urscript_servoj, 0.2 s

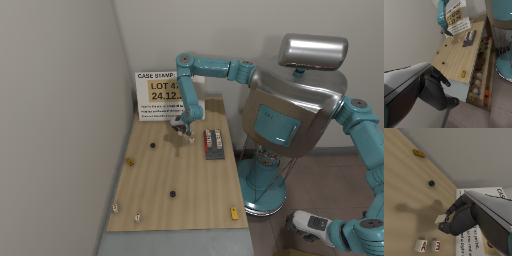R joints 112 62 -119 118 -112 104 -54, 404 -396 113, -25 -4 -97, 27 -96 -3, 10, tips 15 29 125, 15 64 126, 7 44 66. L joints 97 36 -64 53 108 -96 -65, 586 258 261, -2 2 -100, -6 100 2, 21, tips 15 -22 125, 15 -72 126, 7 -43 74. Torso joints 277. Base. Camera 940 154 925, -53 -46 -72, -64 76 -1
servoj([1.9500, 1.0766, -2.0798, 2.0659, -1.9495, 1.8191, -0.9492]) # right
rq_move(229) # right
set_thumb([0.015, 0.029, 0.125]) # right
set_index([0.015, 0.064, 0.126]) # right
set_middle([0.007, 0.044, 0.066]) # right
servoj([1.6861, 0.6275, -1.1210, 0.9215, 1.8817, -1.6762, -1.1326]) # left
rq_move(200) # left
set_thumb([0.015, -0.022, 0.125]) # left
set_index([0.015, -0.072, 0.126]) # left
set_middle([0.007, -0.043, 0.074]) # left
set_torso([0.277])
set_base([0.000, 0.000, 0.0000])

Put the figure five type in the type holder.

servoj([1.9336, 0.9736, -2.0525, 2.2087, -1.8808, 1.8328, -0.8354]) # right
rq_move(255) # right
set_thumb([0.015, 0.036, 0.123]) # right
set_index([0.016, 0.057, 0.124]) # right
servoj([1.6879, 0.6297, -1.1199, 0.9261, 1.8825, -1.6769, -1.1292]) # left
set_thumb([0.016, -0.022, 0.125]) # left
set_index([0.015, -0.071, 0.126]) # left
set_middle([0.007, -0.043, 0.073]) # left
set_base([0.000, 0.000, 0.0001])
